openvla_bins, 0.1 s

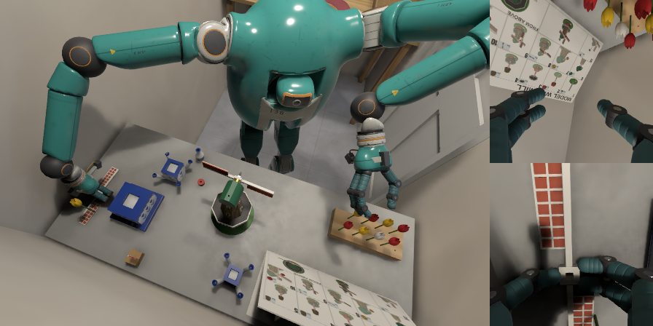R -520 114 860, -3 46 89, 92 35 -15, 17, tips 0 -20 129, 12 15 130, -12 15 130. L 316 104 568, 14 99 7, 95 -16 25, 63, tips 0 41 145, 12 -40 147, -12 -40 147. Base. Camera 832, 3 -46 -89

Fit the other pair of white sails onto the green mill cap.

129 125 129 128 128 128 5 128 128 128 128 128 128 128 128 128 128 128 128 128 128 128 130 128 128 128 128 128 128 128 128 128 128 128 128
